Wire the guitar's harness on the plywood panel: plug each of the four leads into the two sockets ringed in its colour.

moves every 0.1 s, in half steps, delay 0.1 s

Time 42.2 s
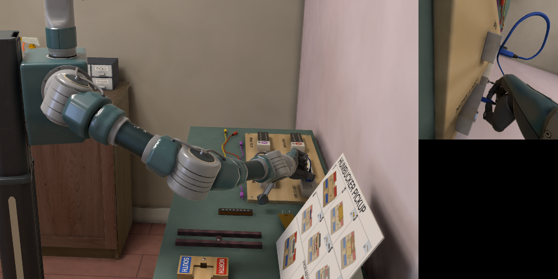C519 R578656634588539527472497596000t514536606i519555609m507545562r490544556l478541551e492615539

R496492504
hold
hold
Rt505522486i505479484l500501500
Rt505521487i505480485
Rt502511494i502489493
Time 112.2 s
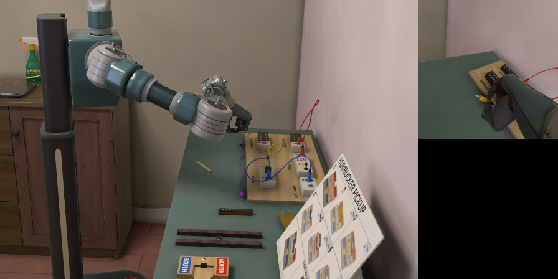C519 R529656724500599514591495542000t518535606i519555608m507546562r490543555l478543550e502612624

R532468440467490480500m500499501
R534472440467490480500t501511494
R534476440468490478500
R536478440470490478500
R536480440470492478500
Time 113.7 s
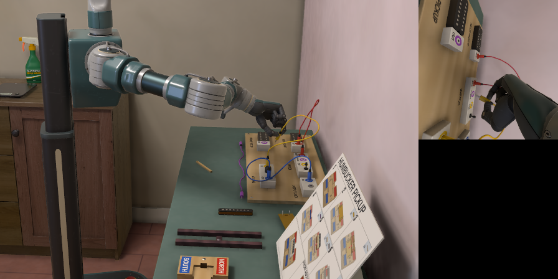C519 R562641675555564446573495568000t518535606i519555609m507545563r490543555l478542550e498592607

R548506449470492478500t501512494i503487491l501500501
R552512452469492480500t501511494i503488492e493502489
R551518460471492482500e498504498
R546522467477492484500e500510502
R536526481483494489500e505514510
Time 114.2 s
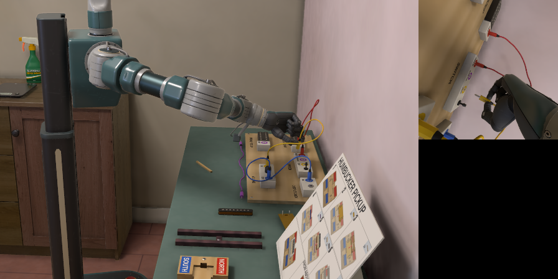C519 R576643663568538437568502574000t518535606i519555609m507545563r490543555l478542551e496593604

R527526492491496491500
R516518501496498496500
R506512502498500498500
R500504504
hold
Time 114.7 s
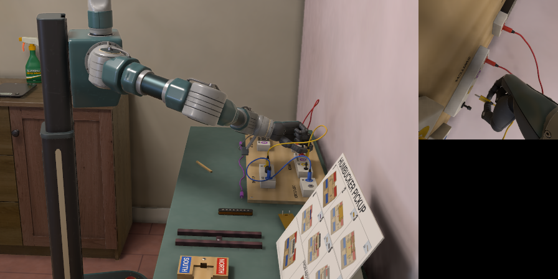C519 R581648661571530436566503575000t518535606i519555609m507545563r490543555l478542551e497596607

R498498502
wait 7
R496502506
R495506510502500498500
R495508510
R496510506
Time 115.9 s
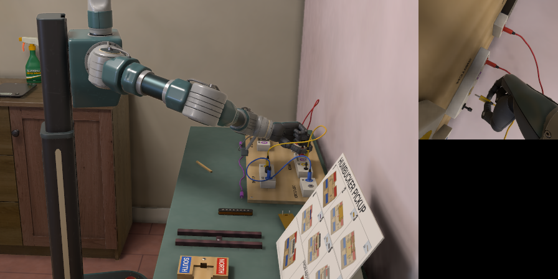C519 R581648662571530436566503575000t518535606i519555609m507545563r490543555l478542551e497597607

R496508502
R496506502
hold
R498500502
hold
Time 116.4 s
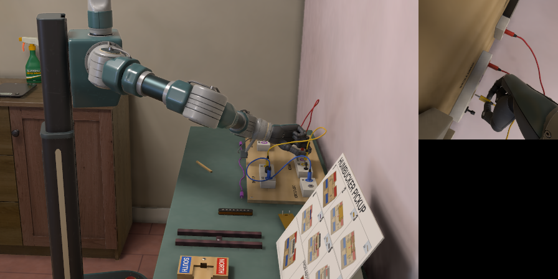C519 R580650662571530436566502575000t518535606i519555609m507545563r490543555l478542551e497598608

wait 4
R498500500
R498504500
R498506500t501510495i503488491
R498506502
R498504502
hold
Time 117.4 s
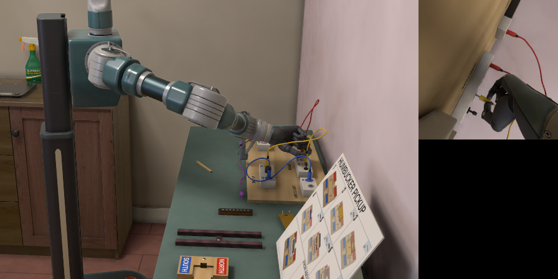C519 R581652662571530437566502575000t518535606i519554608m507545563r490543555l478542551e497598608

hold
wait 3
R496502502502500502500
R496504502
R494508502504500504500
R494510502506500506500t501512494i503487491
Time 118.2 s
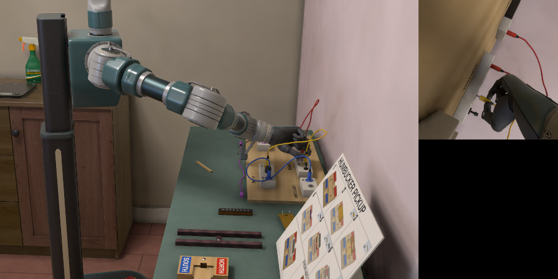C519 R580652662571532437566502575000t518535606i519554608m507545563r490543555l478542551e497599608

R494512502506500506500t501514493i503485489
R496512502506500506500t502516491i504483487
R496516500t503519489i505481485
R496516500502500504500t504521487i505479482
R494520500t504523486i505478481
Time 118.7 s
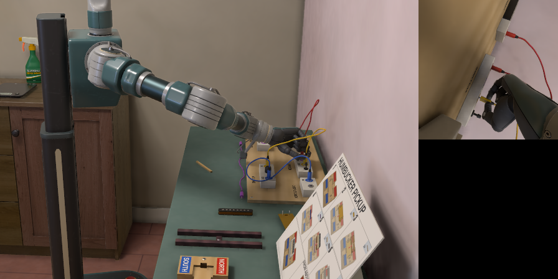C519 R580654663569537438566501575000t516535606i519555608m507545563r490543555l478542551e497599608

R496520500i506478481
R496524500500500502500
R496526500
Rt505523484i505478482
hold
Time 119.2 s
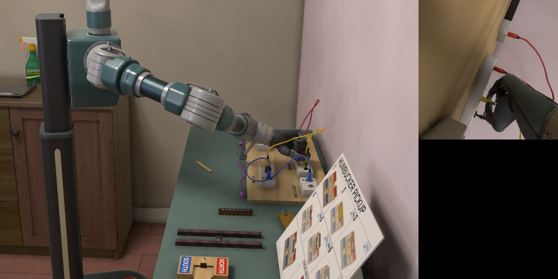C519 R580656663569538438566501575000t514536606i519555609m507545563r490543555l478542551e497600608

hold
R496506500
R498496500e502490500
R498494500e502490500
R498494500e502492500
hold
